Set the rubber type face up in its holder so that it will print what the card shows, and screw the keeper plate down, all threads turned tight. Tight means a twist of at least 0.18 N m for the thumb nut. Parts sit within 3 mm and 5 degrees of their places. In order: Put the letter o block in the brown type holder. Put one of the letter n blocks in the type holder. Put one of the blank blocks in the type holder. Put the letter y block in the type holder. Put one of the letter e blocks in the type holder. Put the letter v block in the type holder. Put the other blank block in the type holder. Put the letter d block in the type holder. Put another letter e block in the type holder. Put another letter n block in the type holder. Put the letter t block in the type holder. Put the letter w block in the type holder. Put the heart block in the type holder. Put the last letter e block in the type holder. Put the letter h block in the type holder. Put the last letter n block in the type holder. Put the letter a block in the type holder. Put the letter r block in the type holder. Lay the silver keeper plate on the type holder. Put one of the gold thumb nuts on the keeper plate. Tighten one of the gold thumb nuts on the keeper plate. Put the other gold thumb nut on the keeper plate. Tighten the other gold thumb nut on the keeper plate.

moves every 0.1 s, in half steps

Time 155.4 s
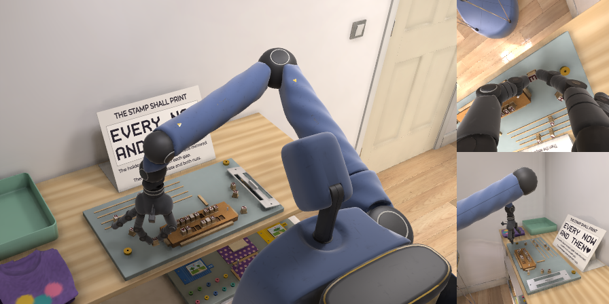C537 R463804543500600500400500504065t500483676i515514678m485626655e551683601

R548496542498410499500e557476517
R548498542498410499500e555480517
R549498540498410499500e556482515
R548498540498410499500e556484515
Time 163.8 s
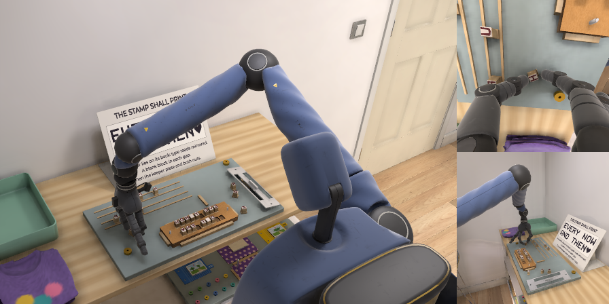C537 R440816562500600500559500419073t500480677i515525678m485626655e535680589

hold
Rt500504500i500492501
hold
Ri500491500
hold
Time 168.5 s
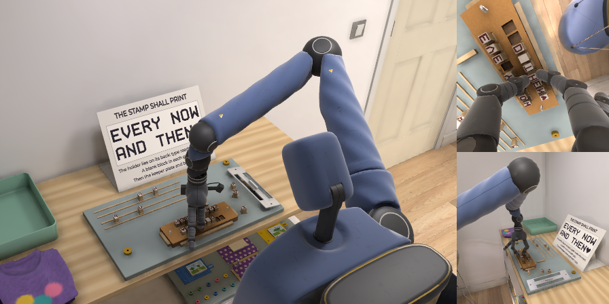C537 R493811569499600501507501400065t500483677i515515678m485626655e582677609

R499502497
R499504497
Rt500501500i500500501
Rt500502500i500501501
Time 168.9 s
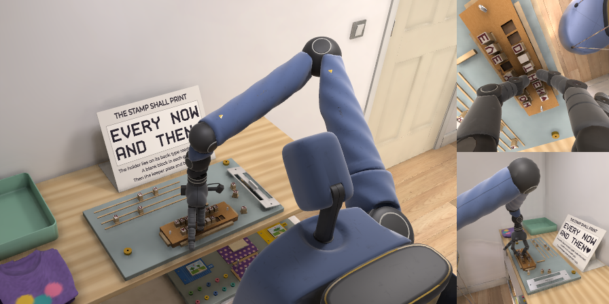C537 R493812569499600501507501400066t500483677i515516679m485626655e582677609

Rt500503500
Rt500504499i500498499
Rt500505498i500496498
Ri500494497
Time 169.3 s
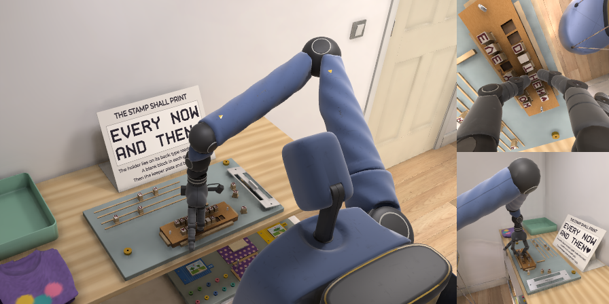C537 R493812569499600501507501400064t500484677i515517679m485626655e582678609

hold
hold
hold
hold
Rt500495500i500508500
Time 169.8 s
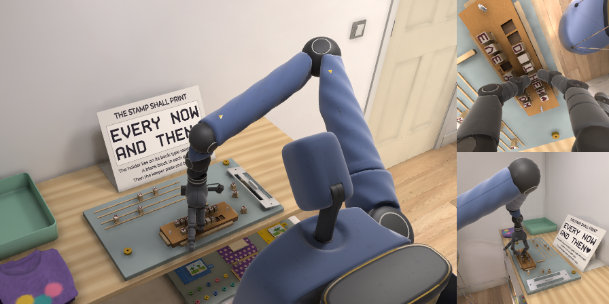C537 R493812569499600501507501400064t500484677i515517678m485626655e582678609

Rt500493500i500507499
Rt500491500i500507499
Rt500498500i500505500
Rt500503500i500501501
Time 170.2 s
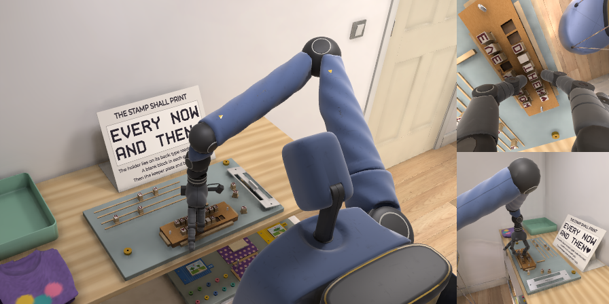C537 R493812569499600501507501400076t500477677i515524677m485626655e582678609

hold
Rt500503500
hold
Rt500501500
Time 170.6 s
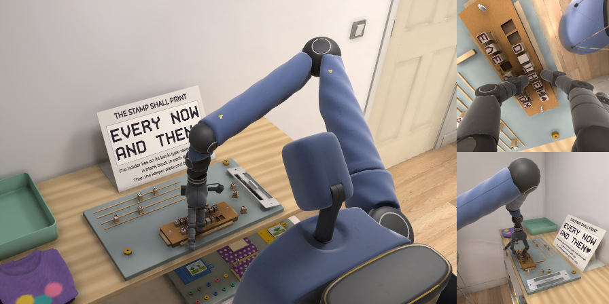C537 R493812569499600501507501400071t500481677i515524678m485626655e582678609

hold
hold
hold
R499478497
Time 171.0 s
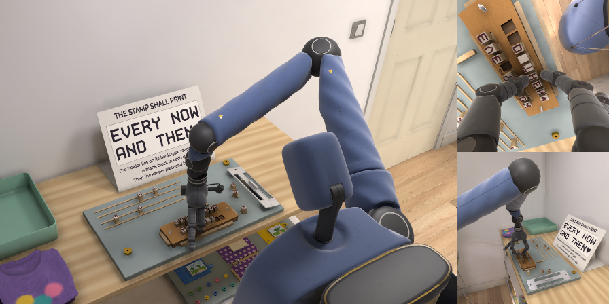C537 R493812569499600501507501400071t500482677i515524678m485626655e582678609

R503462499500498500500
R515464506500486500500e531476494
R532480517500470500500e544482499
R553490532500450500500e565488506
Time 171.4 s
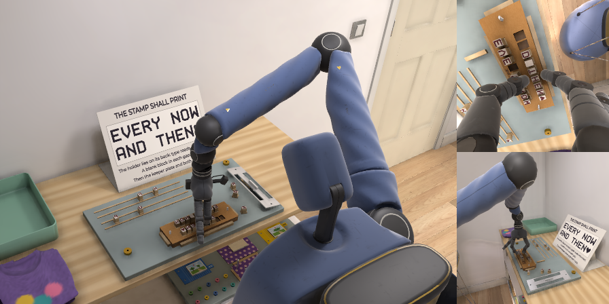C537 R496806571499600501518501402071t500482677i515524678m485626655e588673608

R571496541501436498500
R579498543501428498500
R577498542501428498500
R577498542501428498500e589498504
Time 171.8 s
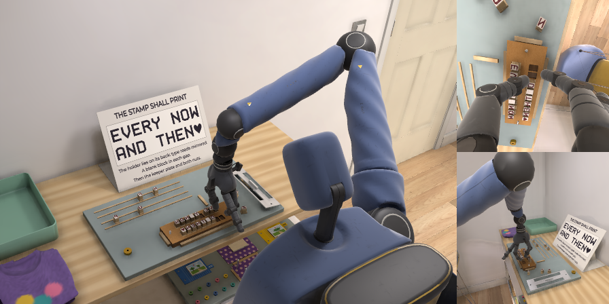C537 R512806580499600501563501422071t500482677i515524678m485626655e606672610

R577498542501428498500e590498499
R577496542501428498500e589500496
R574500541499430497500e590522506
R558508532499444497500e574544518
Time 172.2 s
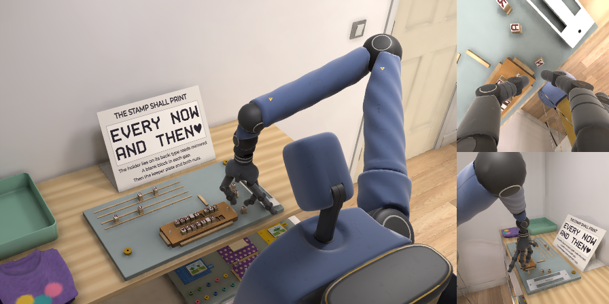C537 R530806590499600500595501470071t500482677i515524678m485626655e626673610

R539520521501464498500e544546520
R518520510501482498500
R504516500
R497508496
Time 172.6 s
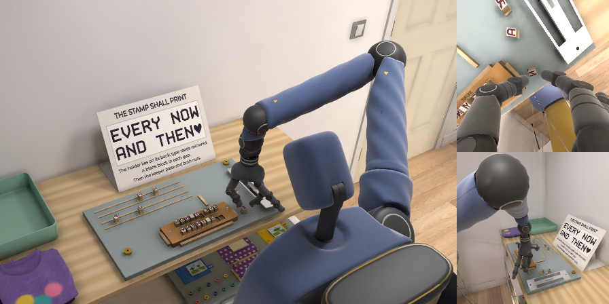C537 R534811593500600499598500482071t500482677i515524678m485626655e631679612

hold
hold
hold
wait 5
R496502498
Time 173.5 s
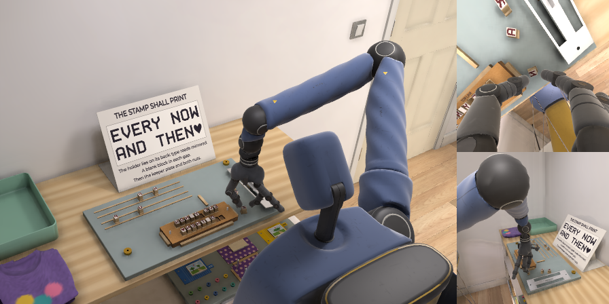C537 R534811593500600500598500482071t500482677i515524678m485626655e631679613

R496510500
R496516500
R498518499
R502516496
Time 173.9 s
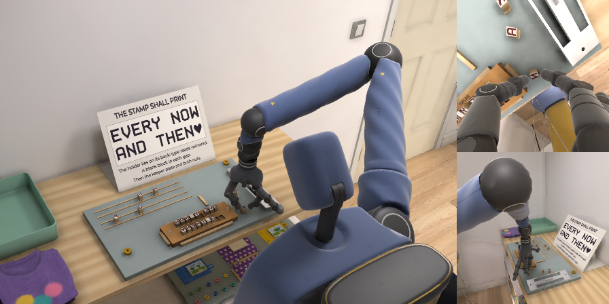C537 R533814593500600500598500482071t500482677i515524678m485626655e629681614

R504510497
R503502499502498501500
hold
hold
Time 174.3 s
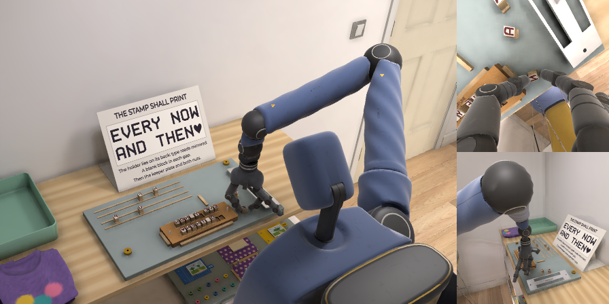C537 R534816593499600500598501482071t500482677i515524678m485626655e630682614

hold
Rt500502500i500491500
hold
hold
Ri500496499
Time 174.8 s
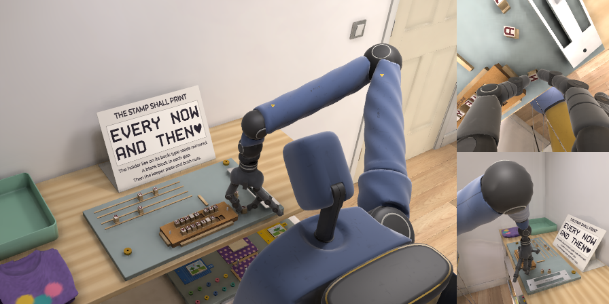C537 R534816593499600500598501482066t500483677i515518679m485626655e630682614

Rt500502500i500494499
Rt500503500i500492498
Rt500504499i500490497
Rt500505499i500490496
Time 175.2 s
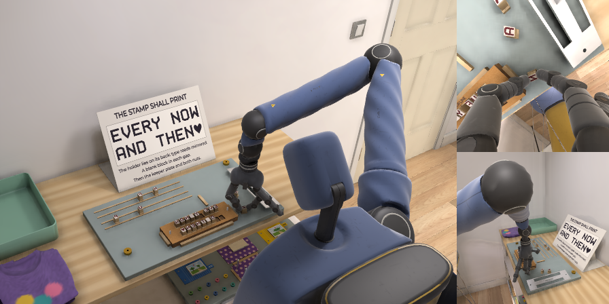C537 R534816593499600500598501482065t500483677i515515679m485626655e630682614

Rt500506498i500490496
Rt500507497i500490495
hold
hold
R499462497
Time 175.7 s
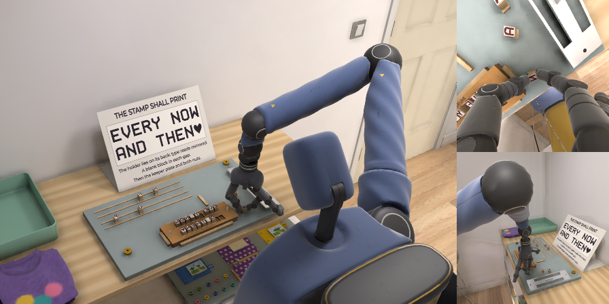C537 R534816593499600500598501482064t500484677i515515678m485626655e630682614

R497432496500504500500e519462478
R488430489500518500500e504462480
R474454481499538497500e480478491
R458478477499560497500e462492502
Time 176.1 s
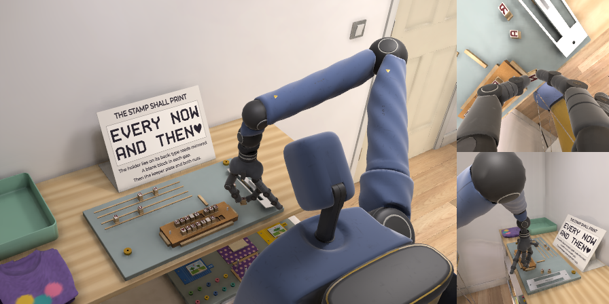C537 R531804591500600500595500469064t500484677i515515678m485626655e629675611

R449492472498576499500e449502506
R445498467500584500500e443506508
R444498465501586498500e438510509
R442496464499586497500e438514509
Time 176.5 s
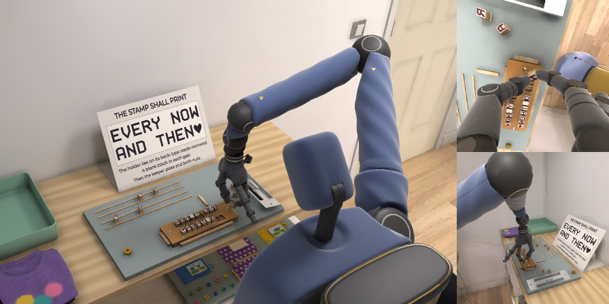C537 R520803585501600500561499421064t500484677i515515678m485626655e616675612

R443496466498586499500e442512507
R452500471500574500500e452510503
R464504478500556500500e464510503
R481522485500532500500e476524510
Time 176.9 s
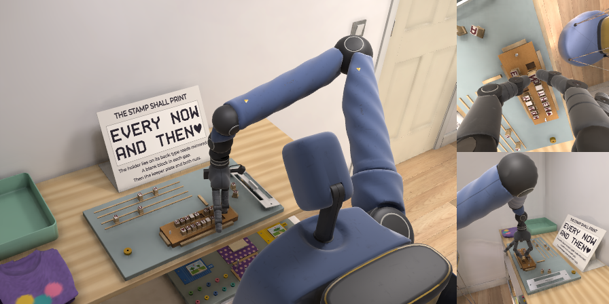C537 R510804580501600499512499401064t500484677i515515678m485626655e605676612

R492538493e485532515
R499532497
hold
hold
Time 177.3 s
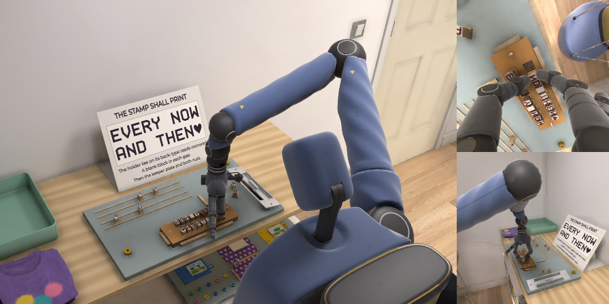C537 R509810579501600498507498400064t500484677i515515678m485626655e602680614

hold
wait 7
R499498497
hold
hold
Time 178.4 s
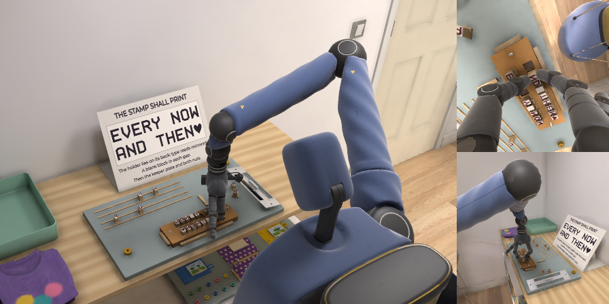C537 R509810579501600499507498400064t500484677i515515678m485626655e602680614

R499498497505500503500
R499500497509500505500
R501502498507500504500
R501504498504500502500
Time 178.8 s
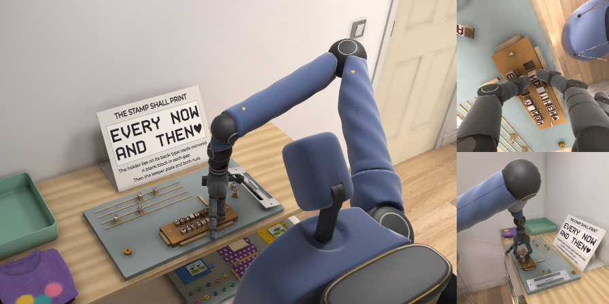C537 R509810579499600503507503400064t500484677i515515678m485626655e602680614

hold
R499502497
R499502497
R499504497
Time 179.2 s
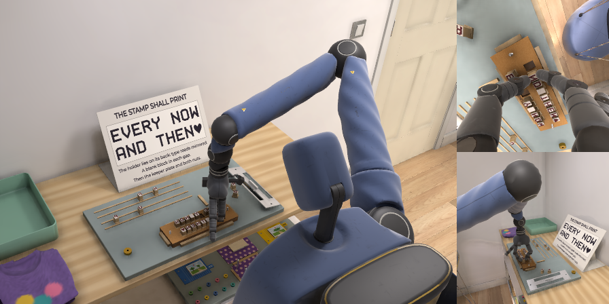C537 R509811579498600503507503400064t500484677i515515678m485626655e602681614

R499502497
R499502497
hold
hold
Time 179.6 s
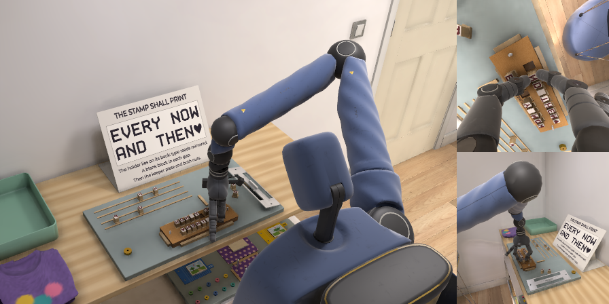C537 R509812579498600503507503400064t500484677i515515678m485626655e602681614

hold
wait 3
Rt500496500i500507499
Rt500495500
Rt500494500i500507499
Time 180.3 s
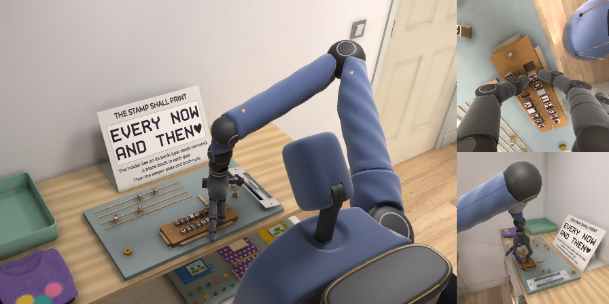C537 R509812579498600503507503400070t500480677i515520677m485626655e602681614

Rt500498500i500507501
Rt500502500i500504501
Rt500504500i500501501
Rt500503500
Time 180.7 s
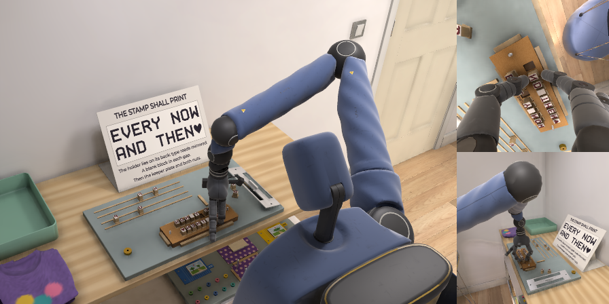C537 R509812579498600503507503400071t500482677i515525678m485626655e602681614

hold
hold
R499478497
R500460500500498500500
R508464514500490500500
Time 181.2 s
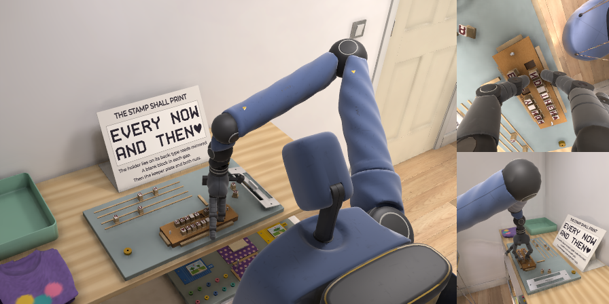C537 R509808580498600503507503400070t500482677i515524678m485626655e603679614

R518480530500478500500e538492498
R527490554498462499500e552498501
R536494572499452497500e560504503
R541498579499446497500e563508502
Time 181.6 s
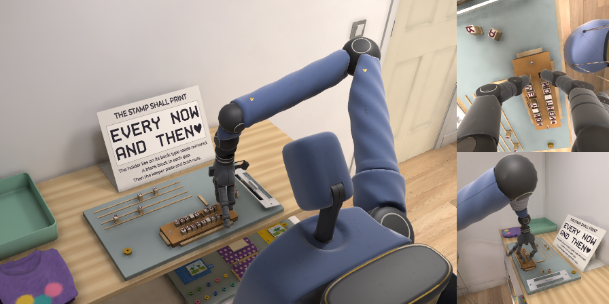C537 R515806591498600502532502405070t500482677i515524678m485626655e614678613

R541498580499444497500e556506501
R539496579499446497500e552508501
R537498573501448498500e544506499
R530510558501458498500e531508501
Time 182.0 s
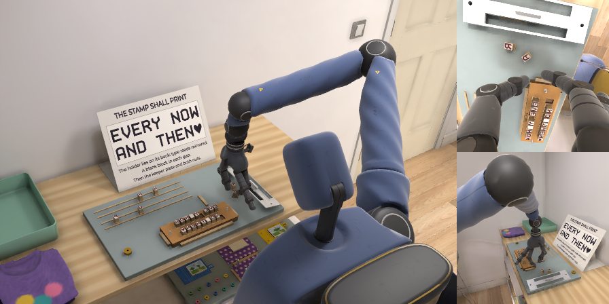C537 R523806608499600500567500426070t500482677i515524678m485626655e625679613

R520516538501472498500
R509520516
R503516504
R499508497502500501500
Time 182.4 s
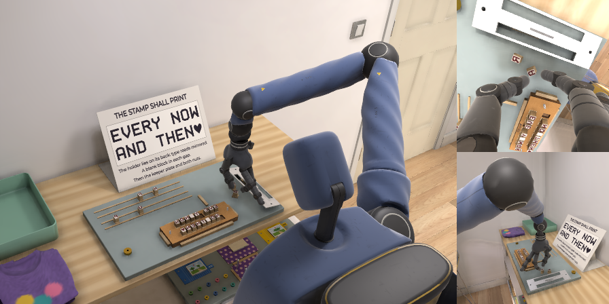C537 R526810613500600500576500435070t500482677i515524678m485626655e627681614

hold
hold
Rt500498500
hold
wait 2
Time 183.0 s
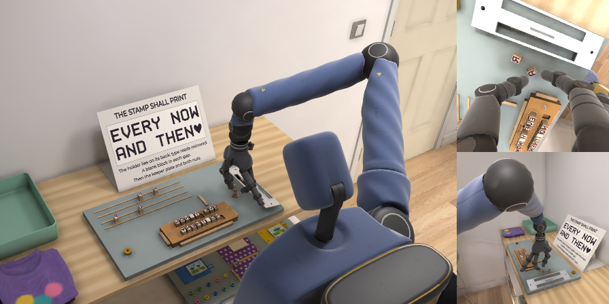C537 R526810613499600500576501435072t500480677i515524678m485626655e627681614

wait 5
R497504501
R495514504
R494520503
R498520499
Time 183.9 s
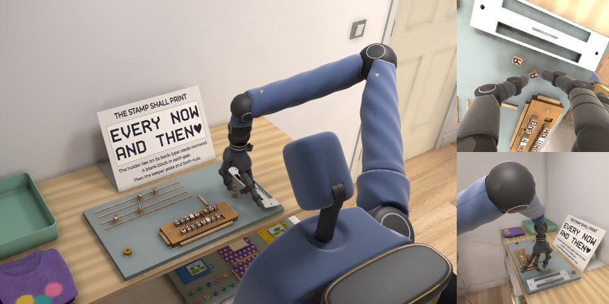C537 R525813614500600500576500435072t500480677i515524678m485626655e626683615

R502514496
R502508496
hold
R500498496
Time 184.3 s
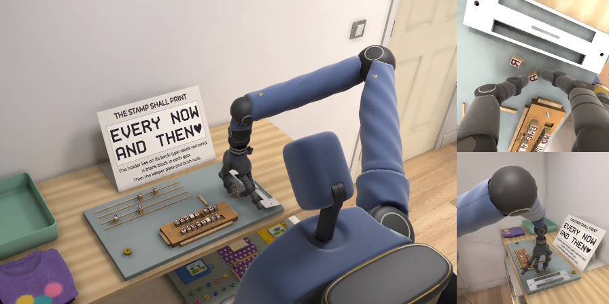C537 R526816614499600500576500435072t500480677i515524678m485626655e625685616

hold
hold
Rt500504500i500492501
hold
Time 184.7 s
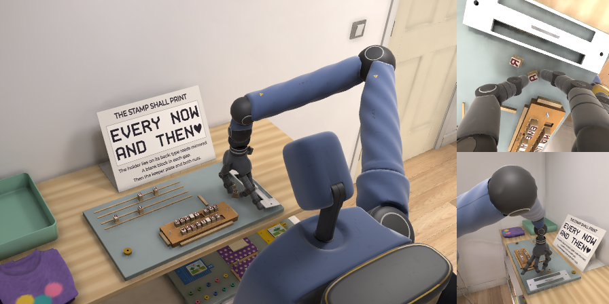C537 R526816614499600500576501435069t500482677i515521679m485626655e626685616

Ri500492500
hold
Ri500494498
Rt500502499i500492497
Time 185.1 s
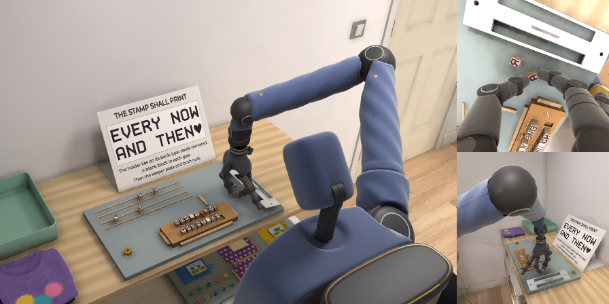C537 R526816614499600500576501435066t500483677i515516679m485626655e626685616

Rt500503499i500490497
Rt500504499i500490497
Rt500505498i500490496
Rt500507497
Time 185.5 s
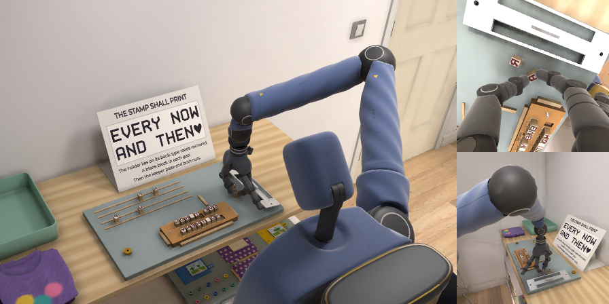C537 R526816614499600500576501435065t500483677i515514678m485626655e626685616

hold
hold
R499462497e503480490
R498432495e510464482
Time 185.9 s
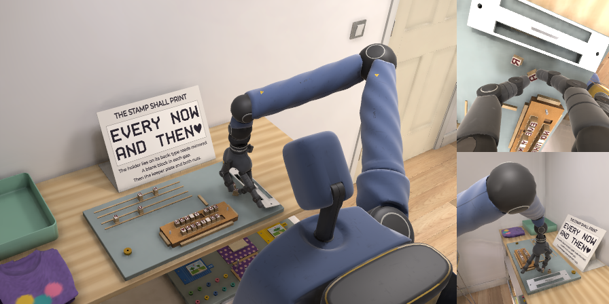C537 R526811614499600500576501435065t500483677i515515678m485626655e626683615

R492430482500510500500e504468484
R486456463499526497500e496488495
R474478435499546497500e477512508
R464492412500560500500e462518511
